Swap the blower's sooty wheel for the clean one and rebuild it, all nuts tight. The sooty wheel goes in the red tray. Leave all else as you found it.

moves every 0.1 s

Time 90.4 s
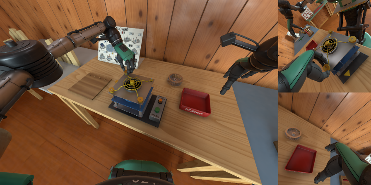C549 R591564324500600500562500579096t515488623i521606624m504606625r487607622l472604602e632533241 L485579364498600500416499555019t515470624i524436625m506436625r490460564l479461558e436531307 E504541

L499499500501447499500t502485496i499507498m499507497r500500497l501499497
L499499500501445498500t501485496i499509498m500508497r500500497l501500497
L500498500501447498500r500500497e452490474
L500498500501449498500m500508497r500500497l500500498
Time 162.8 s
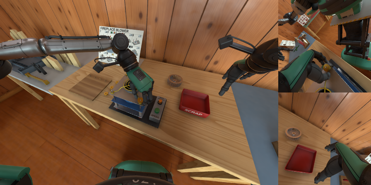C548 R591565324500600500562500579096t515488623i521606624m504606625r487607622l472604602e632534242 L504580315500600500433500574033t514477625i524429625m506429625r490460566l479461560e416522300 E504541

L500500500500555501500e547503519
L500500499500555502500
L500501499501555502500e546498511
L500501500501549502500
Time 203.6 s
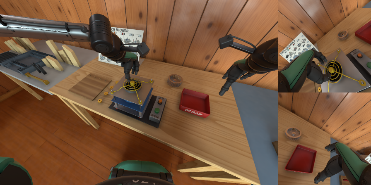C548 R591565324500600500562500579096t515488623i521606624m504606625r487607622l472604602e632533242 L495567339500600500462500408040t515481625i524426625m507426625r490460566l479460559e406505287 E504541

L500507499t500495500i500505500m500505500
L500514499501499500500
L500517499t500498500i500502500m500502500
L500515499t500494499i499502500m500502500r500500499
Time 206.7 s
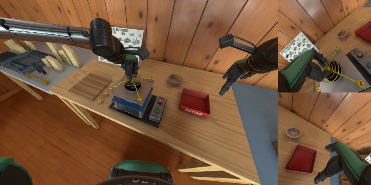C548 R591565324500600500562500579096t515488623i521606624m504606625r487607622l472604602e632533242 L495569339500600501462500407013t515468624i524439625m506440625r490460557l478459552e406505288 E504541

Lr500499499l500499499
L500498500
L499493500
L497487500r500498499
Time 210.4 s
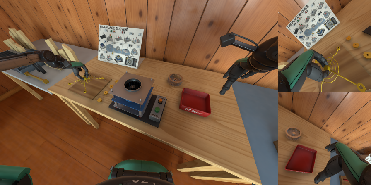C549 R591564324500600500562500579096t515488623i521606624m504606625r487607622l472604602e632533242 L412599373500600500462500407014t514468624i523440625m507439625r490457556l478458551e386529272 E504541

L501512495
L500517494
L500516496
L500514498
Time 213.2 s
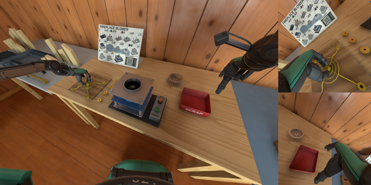C549 R585563325500600500561500579096t515488623i523606624m506606625r490540566l479540560e631534245 L412609372500600500463500407017t515471624i523439626m507439626r490457556l478458551e386532273 E504541

R467499506500497499500 Lt500501500i500497500m500497500
R459500507500496500500 Lt500502500i500497500m500497500
R453500508500495500500 L500496500t500506500i500494500m500494500r500500503l500501501
R449500508500495500500e477503544 L500490500t500507500r500501504l501502505
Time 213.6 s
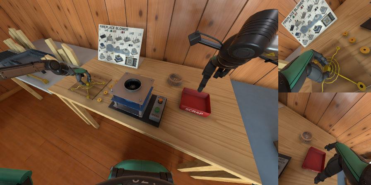C549 R567563328500600500555500583096t515488623i523606624m506606625r490540566l479539560e625537261 L412607372500600500463500407026t515474624i523434626m507433626r490457557l478459552e386531272 E504541

R447499508500495500500e473493544 L500482500t500503500r500502507l500501504
R447498508500495500500e471484541 L500474499l500501503
R446499508500495500500e470476537 L500471499500498500500r499500503l500500502
R446499509500495501500e467470533 L500469500500494500500r500500502
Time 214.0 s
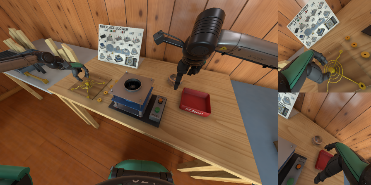C549 R544563331501600500549500587096t515488623i523606624m506606625r490540566l479539560e612531279 L412597372500600500465500406029t515476624i523432626m507431626r490459563l478460556e385529270 E504541

R447499509500495501500e465469529 L500472500500491500500r500500502l500500502
R447499509500495500500e462470526 L500477500500487500500
R448499508501495500500e461479523 L500482499500485499500r500501502l500500502
R450499508501495501500 L500486500500485499500
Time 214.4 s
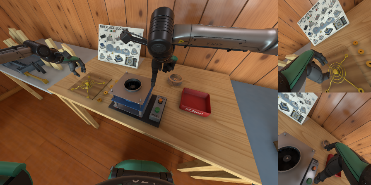C549 R524563334501600500544500590096t515488623i523606624m506606625r490540566l479539560e595519291 L412588372500600501481501402029t515476624i523431626m507431626r490459565l478460558e384526267 E504541

R453501507500495501500 L500492500500488500500l501500501
R458503507500495501500 L501497500
R463504506501496501500 L501499500
R468506505501497500500
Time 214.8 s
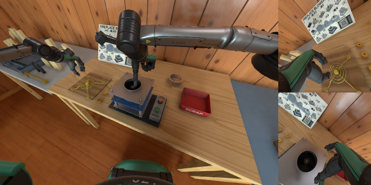C549 R503564338500600500537500593096t515488623i523606624m506606625r490540566l479539560e579519297 L412586372500600501492501400029t515476624i523431626m507431626r490460566l479460559e384525267 E504541

R475509504500497500500 Ll500501501
R482512502
R490512501501498501500
R496511500
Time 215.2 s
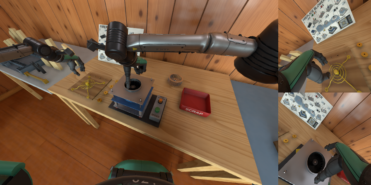C549 R497569339501600500534500594096t515488623i523606624m506606625r490540566l479539560e572521299 L412586372500600501492501400029t515476624i523431626m507431626r490460566l479461560e384525267 E504541

R499508500
R500504500
hold
hold
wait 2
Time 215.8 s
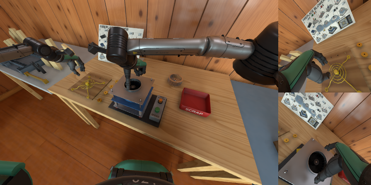C549 R496571339500600500534500594096t515488623i523606624m506606625r490540566l479539560e572522300 L412586372500600501492501400029t515476624i523431626m507431626r490460566l479461560e384525267 E504541

R498505501
R496511501
R496515501
R498515501
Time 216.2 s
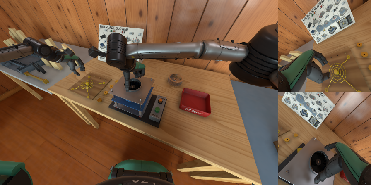C549 R495575339500600500534500594096t515488623i523606624m506606625r490540566l479539560e571524300 L412586372500600501492501400029t515476624i523431626m507431626r490460566l479461560e384525267 E504541

R499512500
R500507499
R500503500
R500501500
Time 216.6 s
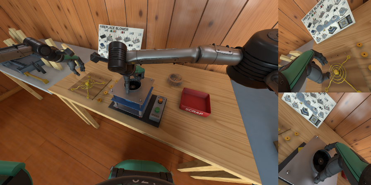C549 R495579339500600500534500594096t515488623i523606624m506606625r490540566l479539560e570525300 L412586372500600501492501400029t515476624i523431626m507431626r490460566l479461560e384525267 E504541

hold
hold
Rt500503501i500494501m500497500
R501499499t500505501i500492501m500495500
Ri501493501m500495500
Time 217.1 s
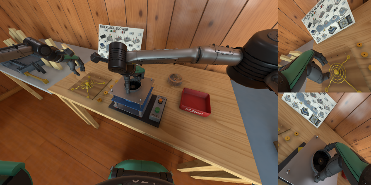C549 R495579339500600500534500594094t515492624i523599625m506603625r490540566l479539560e571525300 L412586372500600501492501400029t515476624i523431626m507431626r490460566l479461560e384525267 E504541

Rt500505501i501495500m500495500
R500500500t500506500i500498500m500495500
Ri500501500m500495500
Rt500499500i500501500m500495500
Rt500499500m501495500
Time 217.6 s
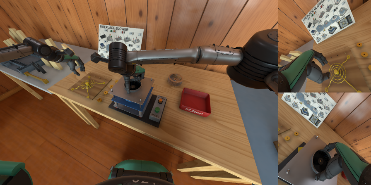C549 R495579339500600500534500594088t515494624i524598625m506597625r490540566l479539560e571525300 L412586372500600501492501400029t515476624i523431626m507431626r490460566l479461560e384525268 E504541

Rt500513502i500494501r500500499l500500499
Rt501526501i499488501m500490500r500500497l501500497
R500497499t501535500i499484502m500485500
R500493500t501532499i499485501m500484499r500500497
R500490500i499484501r500500497l501500498
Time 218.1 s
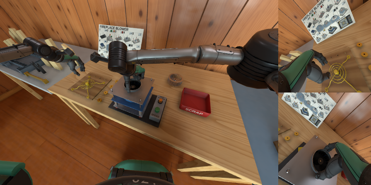C549 R495579339500600500534500594083t515498625i524596626m506597625r490540563l479539557e571525300 L412586372500600501492501400029t515476624i523431626m507431626r490460566l479461560e384525267 E504541

R500490500l501500498
R500490500r500500497l500500498
R500490500r500500497l500500498
R500489500
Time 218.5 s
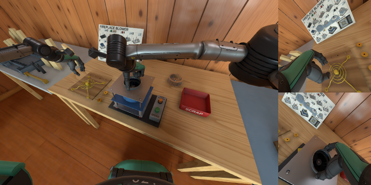C549 R495574339500600500534500594083t515498624i524596626m506596625r490540560l479539554e571523300 L412586372500600501492501400029t515476624i523431626m507431626r490460566l479461560e384525267 E504541

R500489499t502531499r500501497l500501498
hold
hold
R500499500i498484501r499501499l500501499
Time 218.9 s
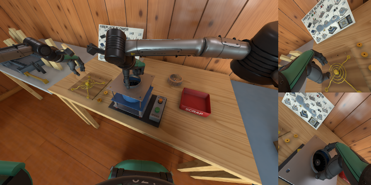C549 R495572339500600500534500594083t515498624i524596625m506596625r490541557l479540552e571522300 L412586372500600501492501400029t515476624i523431626m507431626r490460566l479461560e384525267 E504541

hold
R500497500
R500492499r500502499l500501499
R502485500
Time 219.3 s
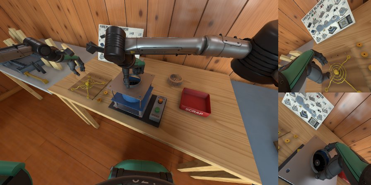C549 R495570339500600500534500594083t515498624i524596625m506596625r490542556l478542551e571521300 L412586372500600501492501400029t515476624i523431626m507431626r490460566l479461560e384525267 E504541

R508480502
R517478504
R529481507
R539486510499500500500
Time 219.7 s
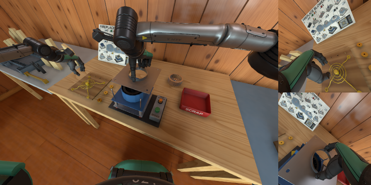C549 R504562342500600500534500594083t515498624i524596625m506596625r490543556l478542551e577518298 L412586372500600501492501400029t515476624i523431626m507431626r490460566l479461560e384525267 E504541

R547492513
R551495514
R553497514
R552498513
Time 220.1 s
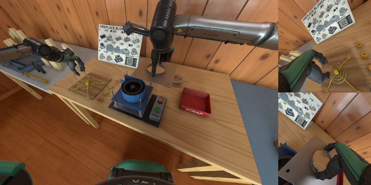C549 R526561348500600500534500594083t515498624i524596625m506596625r490543556l478542551e594519291 L412586372500600501492501400029t515476624i523431626m507431626r490460566l479461560e384525267 E504541

R552499513
R553499514500501499500
R553500514
R552502514
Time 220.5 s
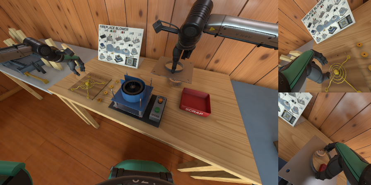C549 R549561354500600499534500594083t515498624i524596625m506596625r490543556l478542551e608521282 L412586372500600501492501400029t515476624i523431626m507431626r490460566l479461560e384525267 E504541

R552504513
R552507513
R551510513
R550513513
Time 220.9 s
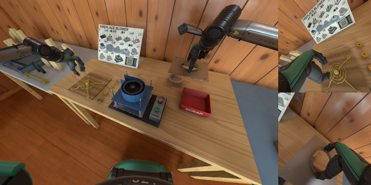C549 R568565360500600499534500594083t515498624i524596625m506596625r490543556l478542551e617525273 L412586372500600501492501400029t515476624i523431626m507431626r490460566l479461560e384525267 E504541

R550515513
R550516513
R550516512
R549515512
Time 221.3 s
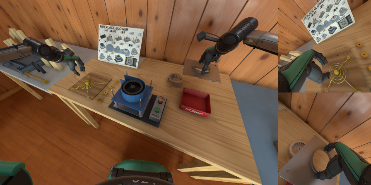C549 R593573367500600499534501594083t515498624i524596625m506596625r490543556l478542551e621529267 L412586372500600501492501400029t515476624i523431626m507431626r490460566l479461560e384525267 E504541

R549517513
R548520512500501500500
R543526511
R536532510
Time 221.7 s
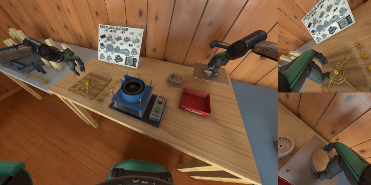C549 R613584372500600499535501594083t515498624i524596625m506596625r490543556l478542551e622532266 L412586372500600501492501400029t515476624i523431626m507431626r490460566l479461560e384525267 E504541

R527537507
R519539505
R511538503
R505535501
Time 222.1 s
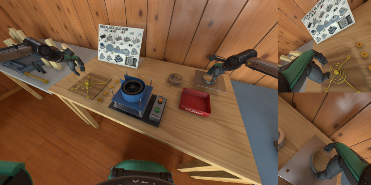C549 R620601374500600499535501594083t515498624i524596625m506596625r490543556l478542551e621538268 L412586372500600501492501400029t515476624i523431626m507431626r490460566l479461560e384525267 E504541

R501531500e497508503
R500527500e496506505
R499521500
R499516499
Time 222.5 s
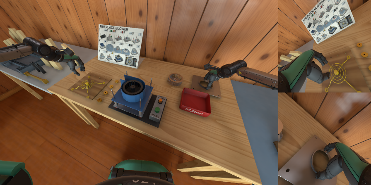C549 R621611375500600499535501594083t515498624i524596625m506596625r490543556l478542551e619541270 L412586372500600501492501400029t515476624i523431626m507431626r490460566l479461560e384525267 E504541

R499511499
R499507500
hold
hold
Rt500530500
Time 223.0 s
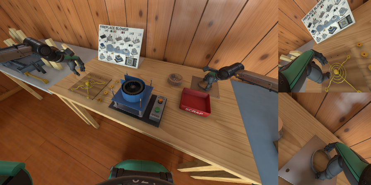C549 R621614375500600501536499593083t515498624i524596625m506596625r490543556l478542551e619542270 L412586372500600501492501400029t515476624i523431626m507431626r490460566l479461560e384525268 E504541

hold
R500504499t500523501i499488501m501489500 L501499500500501500500t500502500i500497500m499497500
R500503499t500508501i500496501m500496500 L506496498499506500500t500504500i500495500m499495500
R499501499499499500500t501500500i500501500m500501500 L512493496499512500500m500496500
Rt500499500i500502500m500502500 L518491493500520500500
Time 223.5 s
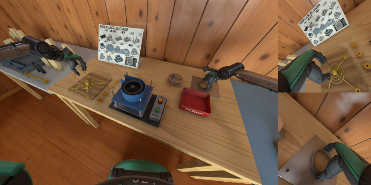C549 R621614375500600501535499594085t515496624i524597625m505596625r490543556l478542551e619542270 L415585371500600500483500402037t514479624i523427626m506427626r490460566l479461560e384525267 E504541

Rt500499500i500502500m500502500 L523488490500526500500
R500500499t500498500i500502500m500502500 L529484488500533501500e502497504
R500499499t500495500i500505500m500506501r500499501l500499501 L535482487500538501500e505494509
R500494500t500492499i500506499m501510501r500499502l500500503 L538480485500542500500e508494514
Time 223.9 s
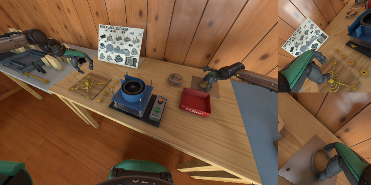C549 R621614374500600500535500594096t515491624i524603625m505602625r490543556l478542551e619542270 L429577365499600500434500425038t514480624i523427626m507427626r490460566l479461560e385524269 E504541

R500487500t500495499m501510500r500498506l500499504 L539479484499544500500
R500478500i499502499m501504499r500499504l501498506 L540479484499544500500
R500472500500501500500m500499500r500499507 L540480484499544500500
R500466500500505500500r500499505l501500502 L540481483499544500500e524492530
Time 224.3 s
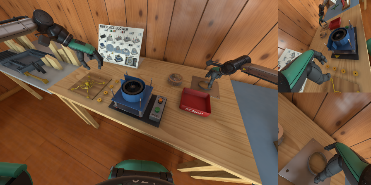C549 R621606375501600500535500594096t515488623i523602625m506608625r490541562l478540557e620539269 L444569359499600500404499473038t514480624i523427626m507427626r490460566l479461560e391522278 E504541

R500464500500509500500r500499503l500500502 L541484483499545500500e528491530
R501466500500513500500r500500502 L542487484500545500500
R500471500500516500500r500500501 L543491483499544500500
R500475501500516500500l501499501 L544494483499544501500
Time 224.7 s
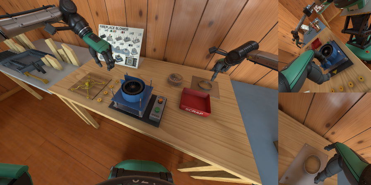C549 R621590375500600501554499584096t515488623i523602625m506607625r490540566l478540559e621535269 L464563351500600500411500546038t514480624i523427626m507427626r490460566l479461560e404520291 E504541

R500479501500515500500 L543498483499544501500e544496528
R499484500500512500500 L543500482500543501500e546496526
R499489500499509500500 L543501482500542501500e547497521
R500494499499505500500 L540504483500540501500e546498517
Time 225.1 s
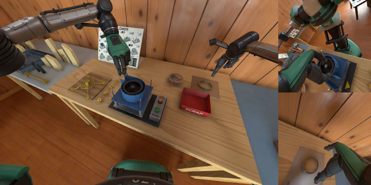C549 R621584375500600500567500574096t515488623i523602625m506607625r490540566l479539560e619532271 L482563344500600500457500590038t514480624i523427626m507427626r490460566l479461560e423519302 E504541

L536506485500538500500
L529511488500533500500
L523514491500527501500
L514517494500519501500
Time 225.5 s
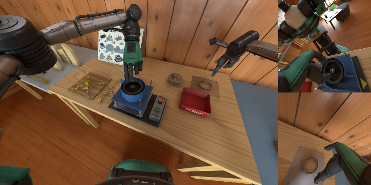C549 R621584374500600500568500573096t515488623i523602625m506607625r490540566l479539560e618532272 L494569339500600500502500600038t514480624i523427626m507427626r490460566l479461560e439520307 E504541

L507517497500512500500
L502514499500506500500e504503500
L500511500500503500500
R500500500
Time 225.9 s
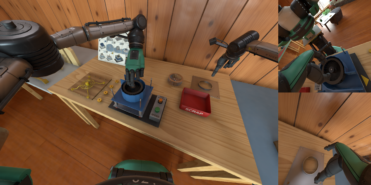C549 R621584374500600500568500574096t515488623i523602625m506607625r490540566l479539560e619532272 L495574339500600500511500599038t514480624i523427626m507427626r490460566l479461560e443522307 E504541

L500502500
hold
hold
L499505499
L499511499
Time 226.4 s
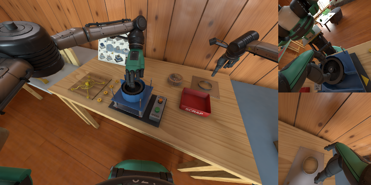C549 R621584375500600500568500574096t515488623i523602625m506607625r490540566l479539560e618532272 L495575339500600500511500599038t514480624i523427626m507427626r490460566l479461560e442523307 E504541

L499515500500501500500
L499517500
L500516500
L500513500
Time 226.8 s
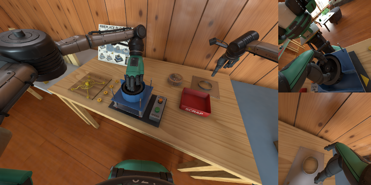C549 R621584374500600500568500574096t515488623i523602625m506607625r490540566l479539560e618532272 L495582339500600500512500599038t514480624i523427626m507427626r490460566l479461560e442527308 E504541

L500510499
L500506499
L500503500
hold
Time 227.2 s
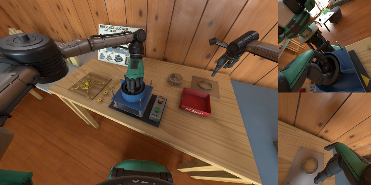C549 R621584375500600500568500574096t515488623i523602625m506607625r490540566l479539560e619532272 L495585339500600500512500599038t514480624i523427626m507427625r490460566l479461560e442528308 E504541

hold
hold
L499501500t501495500i500506500m500505500
hold
L499500500t500495500i500506500m500505500
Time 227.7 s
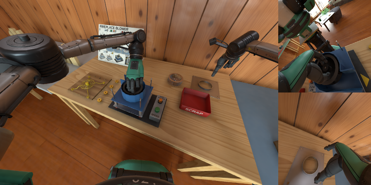C549 R621584374500600500568500574096t515488623i523602625m506607625r490540566l479539560e618532272 L495586339500600500512500599030t515476624i523431626m507432625r490460566l479461560e442528308 E504541

Lt500496500i500506500m500505500
Lt500496500i500506500m500505500
Lt500496500i500506500m500505500
Lt500496500i500507499m500500499
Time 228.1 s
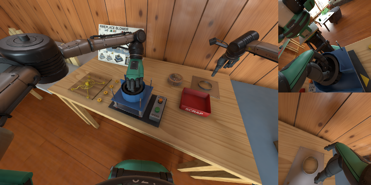C549 R621584375500600500568500574096t515488623i523602625m506607625r490540566l479539560e619532272 L495585339500600500512500599021t515472624i524437626m507436626r490460566l479461560e442528308 E504541

L500500500501499500500t500501500i500502499m500502499
L500500500500494500500t501490497i499506498m499507497r500500499l500499499e496496499
L500499500500489500500t502481494i498510496m499511496r500500497l501500497
L500499501500486500500t502479493i498511496m499511496
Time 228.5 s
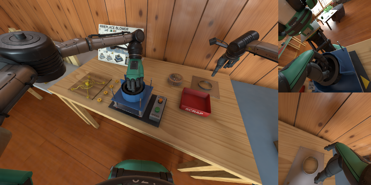C549 R621584374500600500568500574096t515488623i523602625m506607625r490540566l479539560e619532272 L494585339500600500503500600018t515470624i524439625m506436625r490460565l479461559e441527308 E504541

L500499500500486499500t503479493i498511496m500512495r500500497l501499497
L500499500500487499500t504477492i498512496m500513495r500500497l501500497
L500499500500488500500t506475490i497513495m500514494r500500497
L501499500500489500500t507473490i497514495m499515494r500500497l500500498
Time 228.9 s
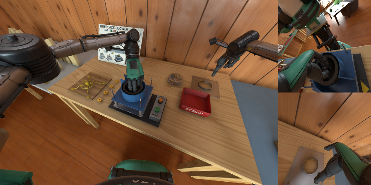C549 R621584374500600500568500574096t515488623i523602625m506607625r490540566l479539560e619532272 L494585339500600500484500599016t512469623i524440625m507436625r490460561l479461555e436528307 E504541

L501499500500490499500r500500497l500500498
L501499500500491499500t509474490m499516493l500500498
L501499500500492500500
L502499500500494500500t511473489m499516493r500499498l500499499
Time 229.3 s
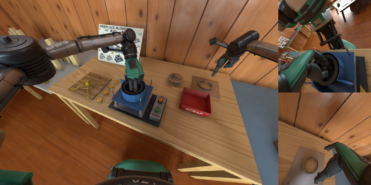C549 R621584374500600500568500574096t515488623i523602625m506607625r490540566l479539560e619532272 L494585339500600500471500596015t510469623i524441625m507436625r491460559l479461553e433529306 E504541

L502499500500495500500
L501499500501495499500t513473489l500499499e495497499
L501499500501495499500t514473489r499499499l500499499
L502499500500494500500
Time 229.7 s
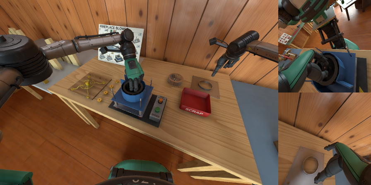C549 R621584375500600500568500574096t515488623i523602625m506607625r490540566l479539560e619532272 L494586339500600500465500594015t509469623i524441625m507436625r490459557l479459552e431528306 E504541

L502499500500494500500
L502499500500495500500t515473489r500498499l500499499
L502499500500495500500
L502499500500495499500t516473489
